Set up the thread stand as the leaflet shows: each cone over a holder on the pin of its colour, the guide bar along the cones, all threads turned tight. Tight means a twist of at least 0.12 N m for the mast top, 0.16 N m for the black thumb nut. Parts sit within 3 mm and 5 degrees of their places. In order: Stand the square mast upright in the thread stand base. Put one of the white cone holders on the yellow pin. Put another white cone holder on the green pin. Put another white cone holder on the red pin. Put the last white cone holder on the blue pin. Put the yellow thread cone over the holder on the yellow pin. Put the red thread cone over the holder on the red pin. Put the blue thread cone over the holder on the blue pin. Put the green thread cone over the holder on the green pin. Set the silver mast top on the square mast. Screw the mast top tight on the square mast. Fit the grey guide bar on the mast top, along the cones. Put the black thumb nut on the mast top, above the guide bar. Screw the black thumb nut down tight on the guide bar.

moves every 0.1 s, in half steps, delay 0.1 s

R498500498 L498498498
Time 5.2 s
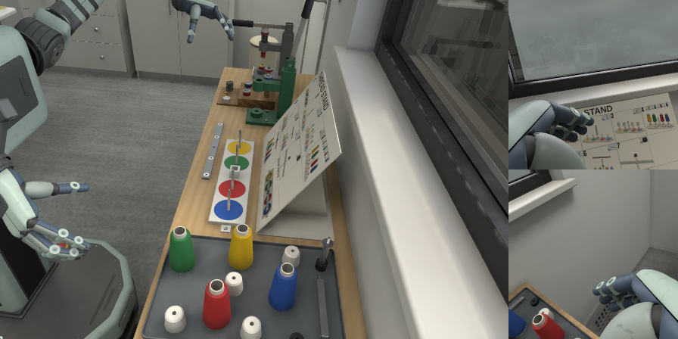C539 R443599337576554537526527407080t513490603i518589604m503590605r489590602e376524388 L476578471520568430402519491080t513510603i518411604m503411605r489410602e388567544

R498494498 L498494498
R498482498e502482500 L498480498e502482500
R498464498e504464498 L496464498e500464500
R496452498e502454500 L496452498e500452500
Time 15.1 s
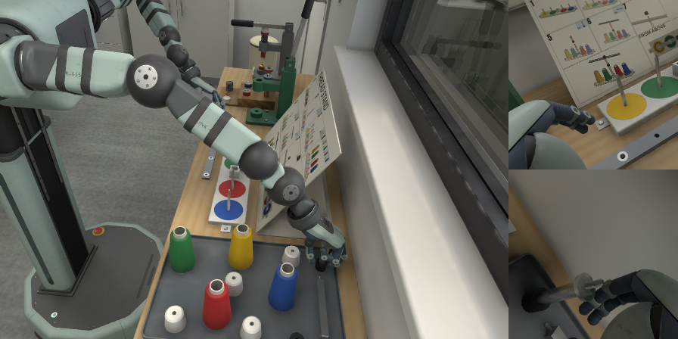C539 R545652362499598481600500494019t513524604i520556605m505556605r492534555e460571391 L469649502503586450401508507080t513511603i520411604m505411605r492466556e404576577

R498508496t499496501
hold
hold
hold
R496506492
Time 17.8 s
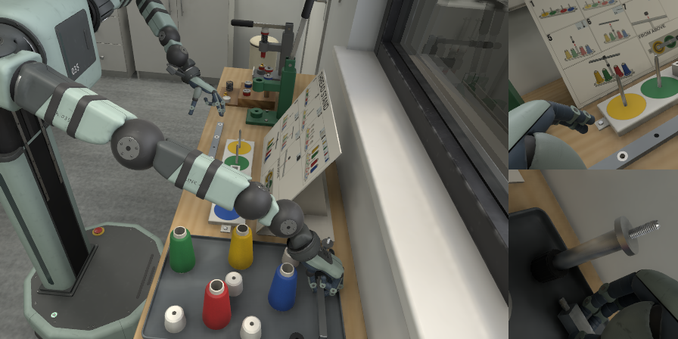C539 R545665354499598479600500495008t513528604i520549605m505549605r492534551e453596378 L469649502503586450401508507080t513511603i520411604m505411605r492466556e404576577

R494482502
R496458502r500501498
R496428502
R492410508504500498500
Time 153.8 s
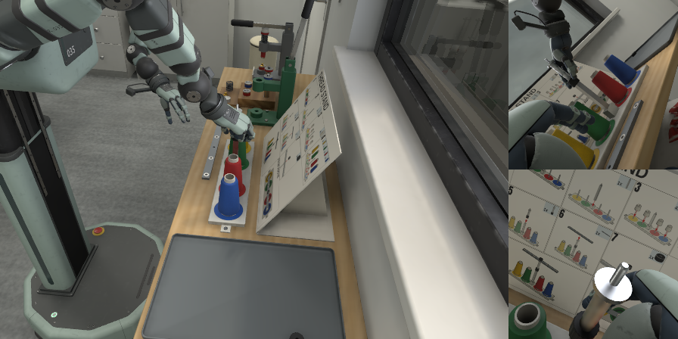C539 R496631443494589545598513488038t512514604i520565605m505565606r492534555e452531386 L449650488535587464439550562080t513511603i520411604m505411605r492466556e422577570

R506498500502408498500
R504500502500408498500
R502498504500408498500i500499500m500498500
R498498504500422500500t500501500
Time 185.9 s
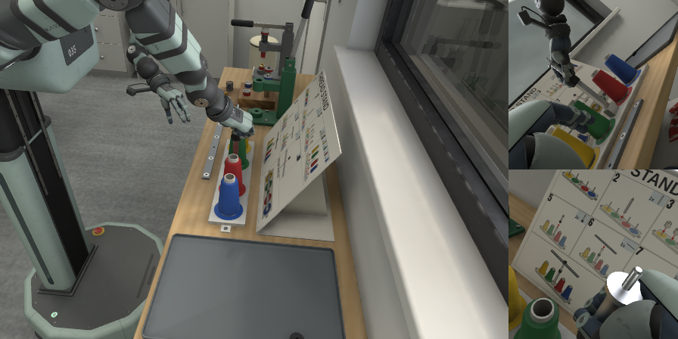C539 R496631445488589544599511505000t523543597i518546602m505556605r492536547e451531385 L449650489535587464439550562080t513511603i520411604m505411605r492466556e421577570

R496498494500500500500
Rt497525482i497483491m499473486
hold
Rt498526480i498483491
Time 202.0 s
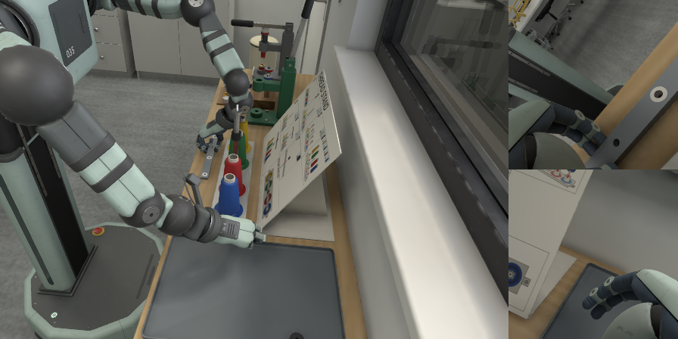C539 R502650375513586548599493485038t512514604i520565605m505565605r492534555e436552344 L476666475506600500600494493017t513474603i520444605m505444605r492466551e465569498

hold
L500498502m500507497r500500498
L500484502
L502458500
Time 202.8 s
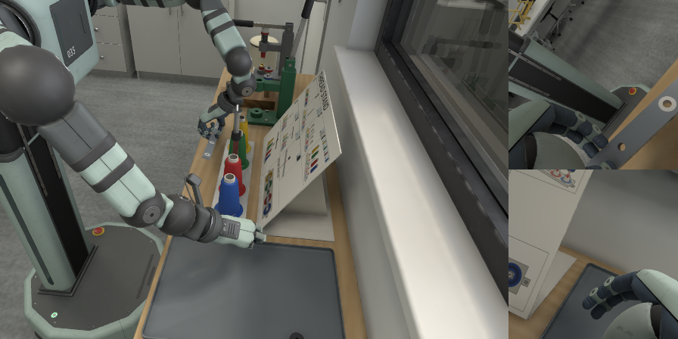C539 R503650375513586548599493485038t512514604i520565605m505565605r492534555e436552344 L478649473507600499599493493012t513471603i519447604m505447604r492465547e465559501

L512402480480546486500
L510422484472566479500t502486495i499506498m500506498r500499500
L510438488470572477500
L510450490472574479500
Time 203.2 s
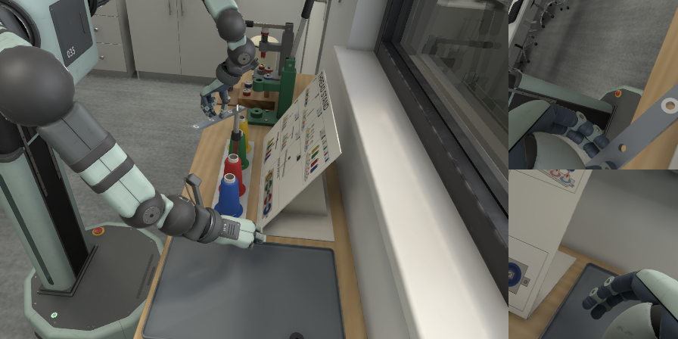C539 R503650375513586548599493485038t512514604i520565605m505565605r492534555e436552344 L481630468515597480589478460011t512472603i520448605m505447604r492464547e462541502

L510458492476576479500
L510462492480576480500
L510464490484576478500
L510466490486576478500
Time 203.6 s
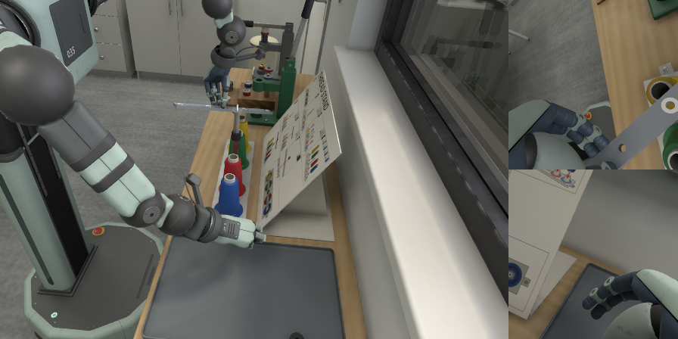C539 R503650375513586548599493485038t512514604i520565605m505565605r492534555e436552344 L484621465511589457550458425011t512472603i519448604m505447604r492464547e457528505

L510468490490578480500
L510470490494578480500
L510470488496578478500
L510468488498580478500
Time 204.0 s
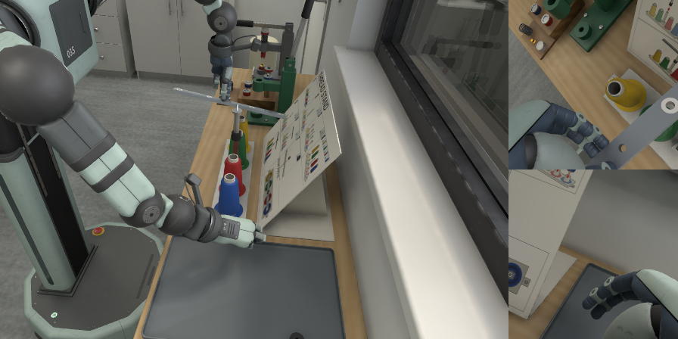C539 R503650375513586548599493485038t512514604i520565605m505565605r492534555e436552344 L486614462496586449495449414011t512472603i519448604m505447604r492464547e451519505

L510468486502578478500
L510468484507578476500
L510466480511578476500
L512464478515576476500
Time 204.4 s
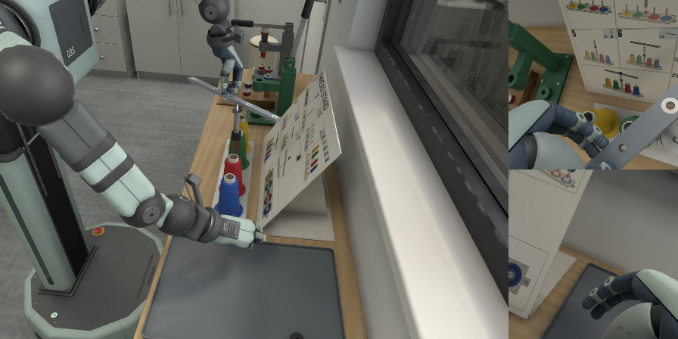C539 R503650375513586548599493485038t512514604i520565605m505565605r492534555e436552344 L488607459483589458440457433011t512472603i519448604m505447604r492464547e445512504

L515462476517576474500
L517464472519570474500t503485495m499507498
L519466468519564476500
L519482468518556480500
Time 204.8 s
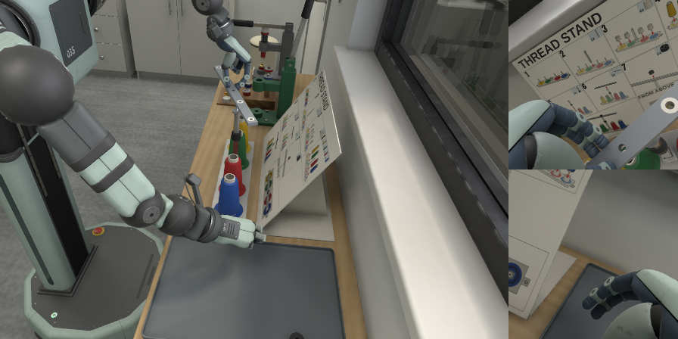C539 R503650375513586548599493485038t512514604i520565605m505565605r492534555e436552344 L492600454483597481407478471011t512472604i519448604m505448604r492464547e439507498

L517506472516546482500
L510524482514536484500
L504528490510528488500
L498520498506516492500
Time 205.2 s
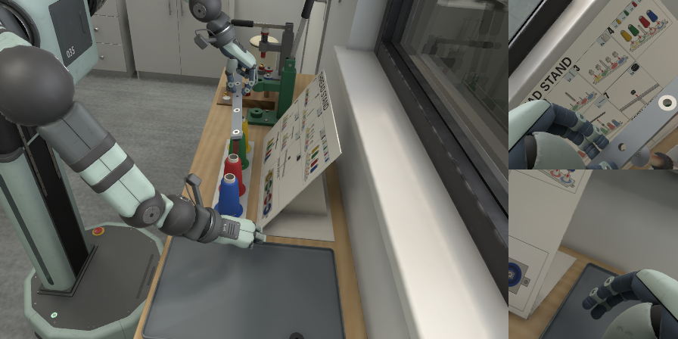C539 R503650375513586548599493485038t512514604i520565605m505565605r492534555e436552344 L496602449491600498400491501011t513472604i519448604m505448604r492464547e438507492

L496508502502506496500
hold
L498500504500500500500
hold
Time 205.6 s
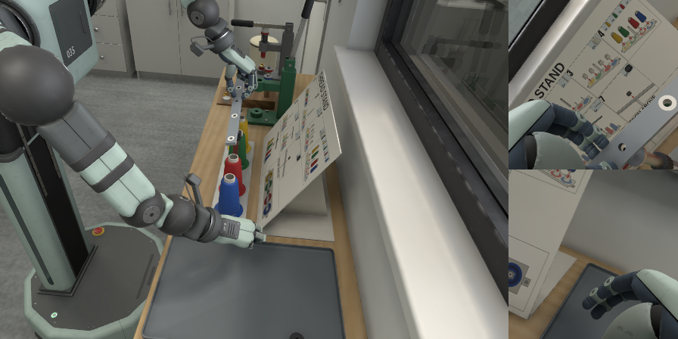C539 R502650375513586548599493485038t512514604i520565605m505565605r492534555e436552344 L496604449494600500400494506011t513472604i519448604m505448604r492464547e439508490

hold
L500496504496500508500
L502496506492500518500
L504496506488500522500
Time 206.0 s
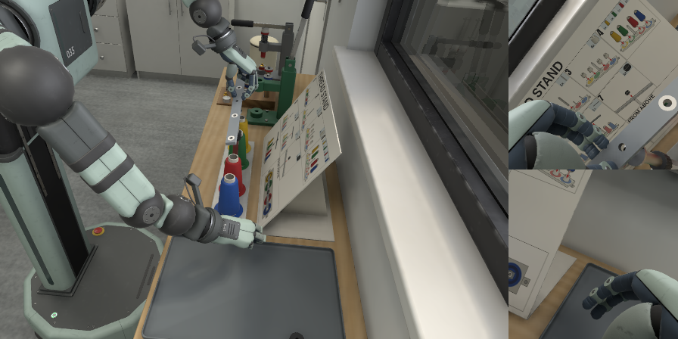C539 R503650375513586548599493485038t512514604i520565605m505565605r492534555e436552344 L496604449490599498401490506011t513472604i519448604m505448604r492464547e439508491

L504496506488502520500
L504496506488502520500
L504496506490500520500
L502496504494500512500
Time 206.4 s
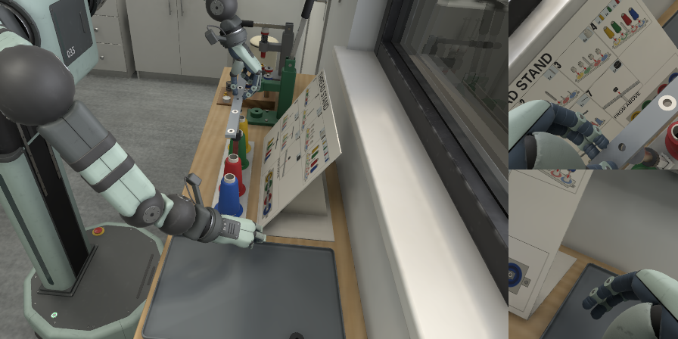C539 R503650375513586548599493485038t512514604i520565605m505565605r492534555e436552344 L497604449474596490404475508011t513472604i519448604m505448604r492464547e443510498

hold
hold
L496500504496502502500
L496500504492502504500
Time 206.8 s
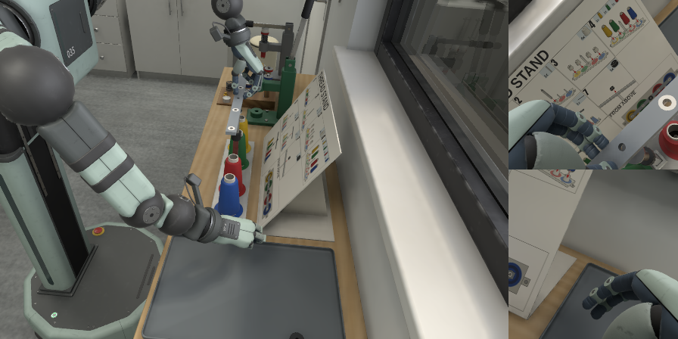C539 R502650375513586548599493485038t512514604i520565605m505565605r492534555e436552344 L497603449471595488405472509011t513472604i519448604m505448604r492464547e444511500

L498502506494502504500
L498504504
L498506502
L496508500
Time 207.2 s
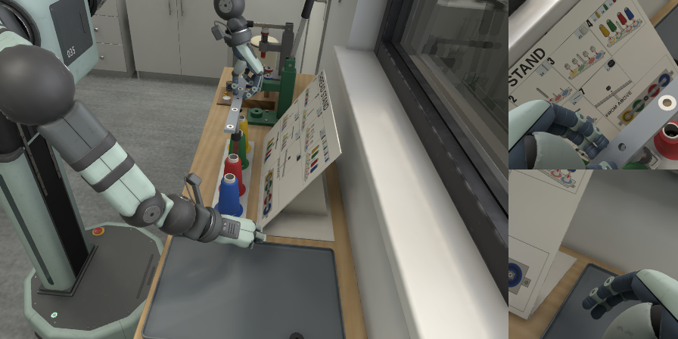C539 R503650375513586548599493485038t512514604i520565605m505565605r492534555e436552344 L497604450468594485405470511011t513472604i519448604m505448604r492464547e445512503

L496508500
L498508502
hold
hold
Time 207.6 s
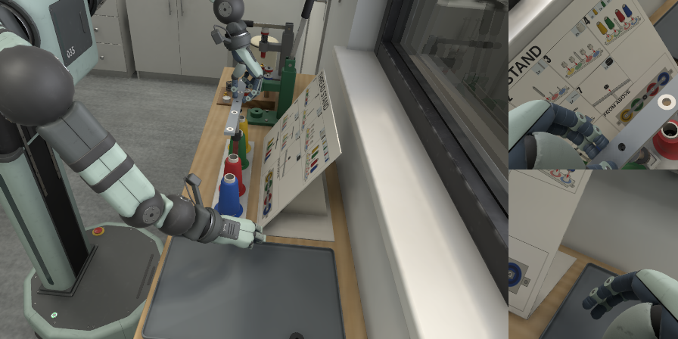C539 R503650375513586548599493485038t512514604i520565605m505565605r492534555e436552344 L497606450468594485405470511011t513472604i519448604m505448604r492464547e446513502

hold
L498504502
L498508502
L498510502
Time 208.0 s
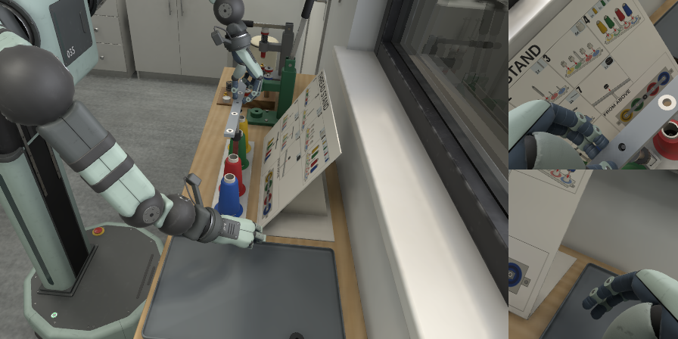C539 R502650375513586548599493485038t512514604i520565605m505565605r492534555e436552344 L497607450468594485405470511011t513472604i519448604m505448604r492464547e446513502

L498508502t501486495m500506498
L496506502t501492497i500501499m500501499r500500502
Lt500505500i500493501m500493501r500501504
Lt500514501i501487501m500487501r500500506
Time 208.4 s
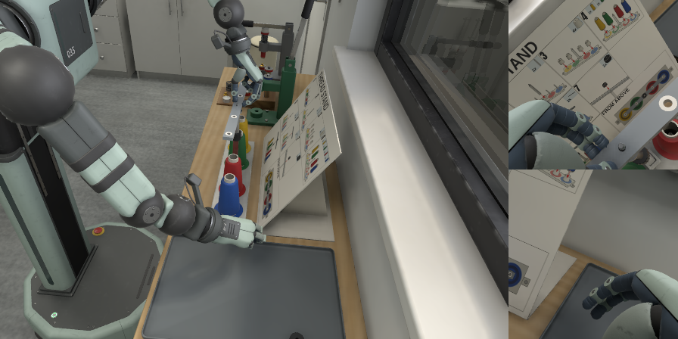C539 R503650375513586548599493485038t512514604i520565605m505565605r492534555e436552344 L497609449468594485405470511012t513472604i519447604m505447604r492464548e447514502

Lt500517501i500487501m500487501r500502506
Lt500512500i500492500m500492500r500501504
Lt500505500i500497500r500501503
hold
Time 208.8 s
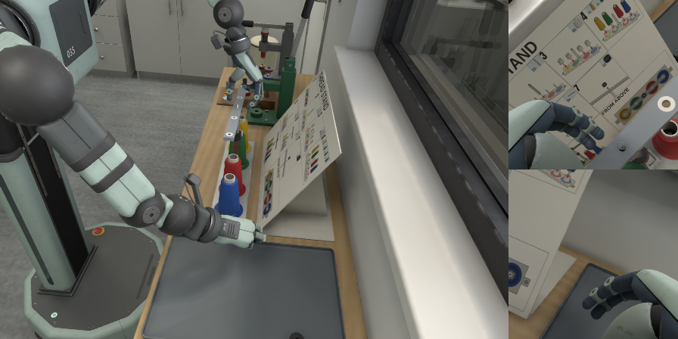C539 R503650375513586548599493485038t512514604i520565605m505565605r492534555e436552344 L497609449468594485405470511039t513486604i520435605m505434605r492466554e447514502

hold
hold
hold
hold
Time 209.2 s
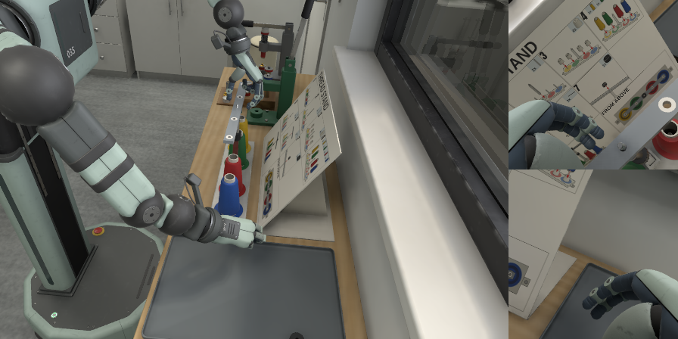C539 R503650375513586548599493485038t512514604i520565605m505565605r492534555e436552344 L497609449468594485405470511040t513487605i520434605m505434605r492466556e447514502

hold
hold
hold
hold
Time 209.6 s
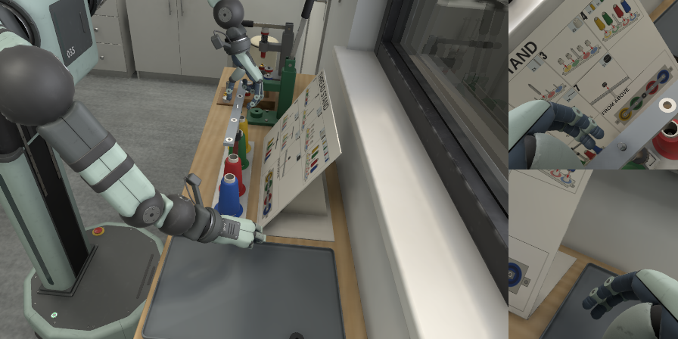C539 R503650375513586548599493485038t512514604i520565605m505565605r492534555e436552344 L497609449468594485405470511040t513487605i520434605m505434605r492466556e447514502

hold
hold
hold
hold
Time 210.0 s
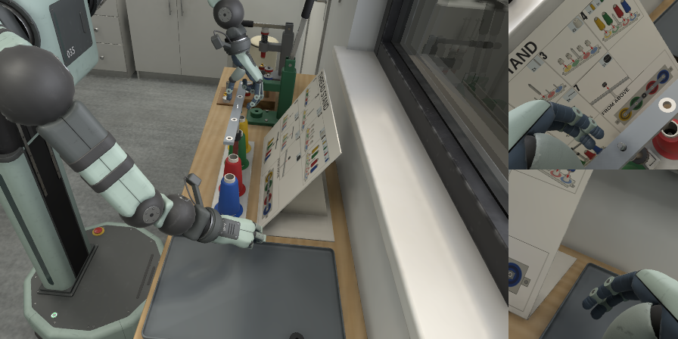C539 R503650375513586548599493485038t512514604i520565605m505565605r492534555e436552344 L497609449468594485405470511040t513487605i520434605m505434605r492466556e447514502

hold
hold
hold
hold
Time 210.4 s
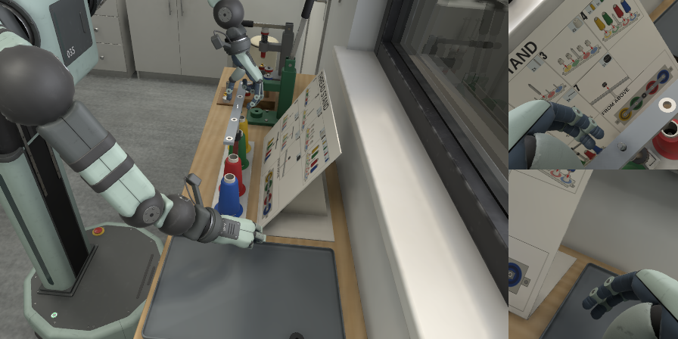C539 R503650375513586548599493485038t512514604i520565605m505565605r492534555e436552344 L497609449468594485405470511040t513487605i520434605m505434605r492466556e447514502

hold
hold
R502498492500504498500t500499500i500501500m500501500 L498488504498498500500
R506500478500510498500 L498478510494498498500
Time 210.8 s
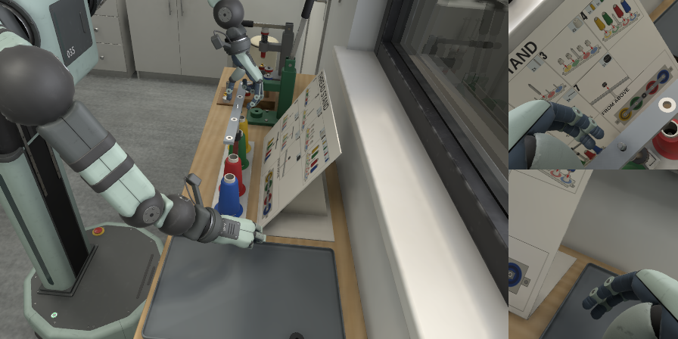C539 R503650375514586548599493484038t512514604i520565605m505565605r492534555e436552344 L497609449468594485405470511040t513487605i520434605m505434605r492466556e447514502

R513500456500522500500 L497470528486498494500e493494556
R519498440500536502500 L497468550476494489500t500501500i500499500m500499500
R521496438502546500500 L497476568464490487500
R519494442500552500500 L496486574456490483500
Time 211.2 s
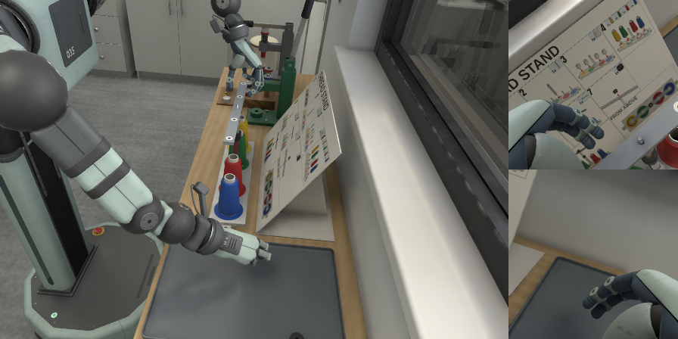C539 R507650364523586545593494465040t512513604i520565605m505566605r492534555e435553343 L497603456474592472403477511040t513487605i520434605m505434605r492466556e445512513

R515496446500554500500 L496494572452488481500
R515498452500556500500 L494500570452488481500
R515500454500556502500 L495506568458490483500
R515500458500554502500e518512514 L497510564468492487500
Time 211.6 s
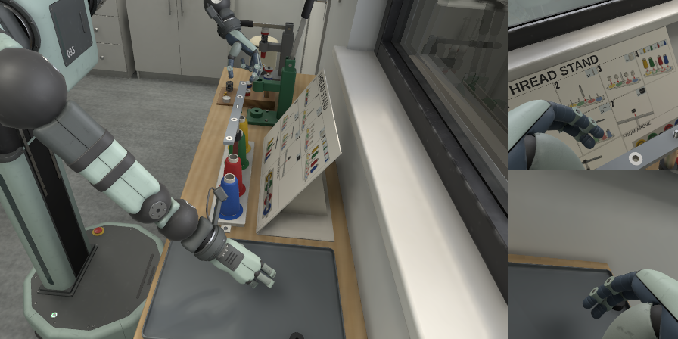C539 R511650352539586533572494431040t512513604i520566605m505566605r492534555e435553343 L497601470490579440401493508041t513488605i520434605m505433605r492466556e438521543

R515500456500556500500e518520514 L497514546480494492500
R517502452500556500500e527524525 L497514526488498496500
R521504444500556502500
R523508440500556502500 L500502502
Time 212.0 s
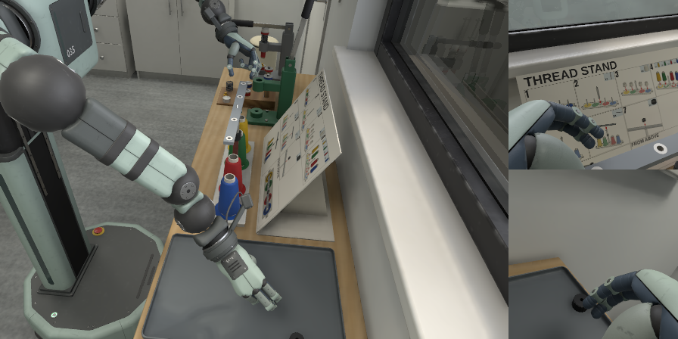C539 R515650341549586515538494408040t512513604i520566605m505566605r492534555e439556346 L497604478496571429400500506041t513488605i520434605m505433605r492466556e432533558

R525512441500548500500
R527518447500536500500
R521518464500524502500
R512514484500514502500
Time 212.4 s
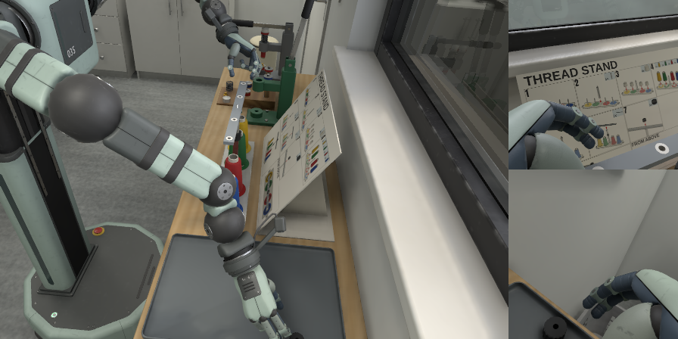C539 R522654329551586499507495400040t512513604i520566605m505566605r492534555e446565354 L497604478496571429400500506041t513488605i520434605m505433605r492466556e432533558

R504506494
hold
hold
hold
hold
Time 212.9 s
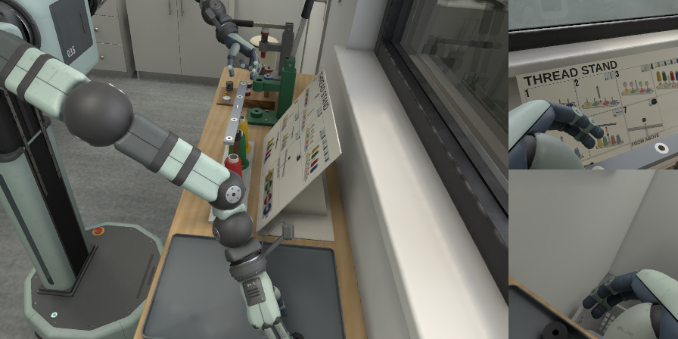C539 R523655328550587497503495400040t512513604i520566605m505566605r492534555e448569358 L497604478496571429400500506041t513488605i520434605m505433605r492466556e432533558

hold
R498498500 L498498500
L498498498
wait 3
R502510498 L498508500
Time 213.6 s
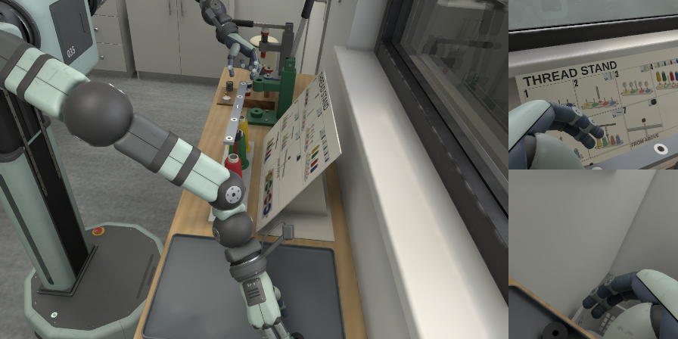C539 R523655328550587497503495400040t512513604i520566605m505566605r492534555e448569358 L497604478496571429400500506041t513488605i520434605m505433605r492466556e433533558

R510524496498500498500 L500518500500502500500
R518538496 L502526500
R522542496t500502500i500499500m500499500 L504530498500504500500
R518534498t500505500i500495500m500495500 L502526498
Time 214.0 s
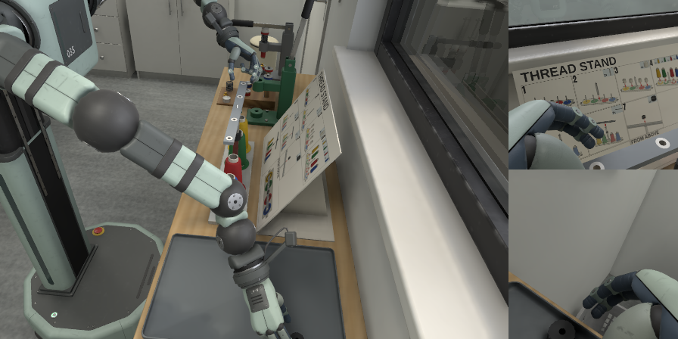C539 R526660327551586496503494400040t512513604i520566605m505566605r492534555e450575362 L497607478495571429400500507041t513488605i520434605m505433605r492466556e435535557

R510520500t500509500i500492500m500492500 L498516500500502498500t500498500i500502500m500501500
R502508500t500511500i500489500m500492500 L494504500500500498500t500495500i500505500m500505500
Rt500510500i500499500m500502500 L490500500500496500500m500508500
Rt500503499i500499499m500499499 Lt500495500i500505500m500505500
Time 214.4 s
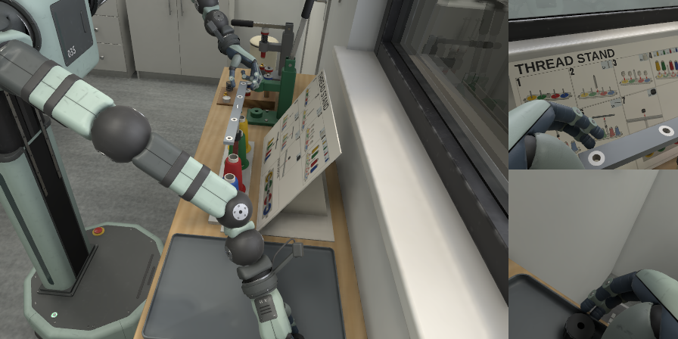C539 R529665326551586496503493400027t513520604i520559605m505561605r492534555e450584368 L498612478494571430400500508039t513486605i520435605m505435605r492466556e437537557

Rt501503499m500498499r500500498 Lt500495500i500505500m500505500
Rt501507498i499493499m500492499 Li500505500m500504500
R496500502t501509498r500500498 Lt500498500i500502500m500501500
Rt500510498m500493499r500500498 Lt500494499i500503500m500503500r500500499
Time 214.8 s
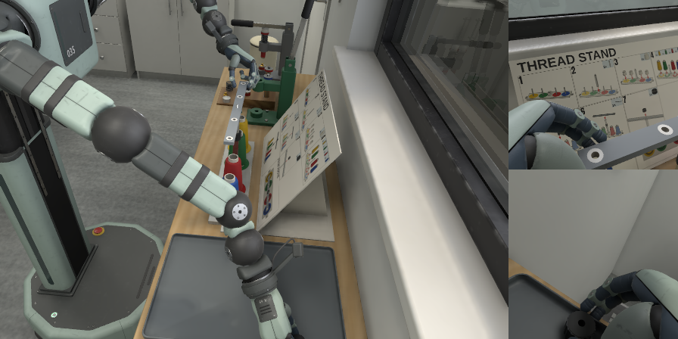C539 R529665326551586496503493400025t513522604i520559605m505561605r492534554e450585369 L497612478495571429400500507026t513481605i520441605m505442605r492466556e436537557

Rt500511497i499494499m500493498r500500498 Lt500499500i500501500m500501500r500501500
R496500502t501512497m500492498r500500498 Lt500496499i500503499m500502499r500500499
R496488504t501514496i499493498m500491497r500500498 Lt499500500i500501500m501500500r500500501
R496472506502496500500t502514496r500500498
